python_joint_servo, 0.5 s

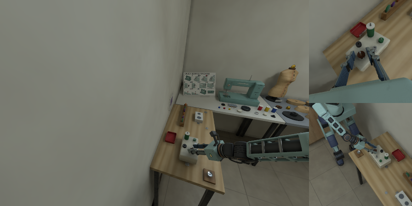R joints 49 42 42 125 69 19 39, 521 84 96, 40 61 -69, 83 -55 0, 43. Torso joints 284. Camera 5 164 703, 81 28 -52, 32 -95 0
arm.servo_j([0.852, 0.737, 0.733, 2.178, 1.201, 0.337, 0.688])
arm.gripper.move(0.043)
torso.move(0.284)

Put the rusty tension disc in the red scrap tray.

arm.servo_j([0.852, 0.738, 0.734, 2.178, 1.202, 0.337, 0.687])
arm.gripper.move(0.023)
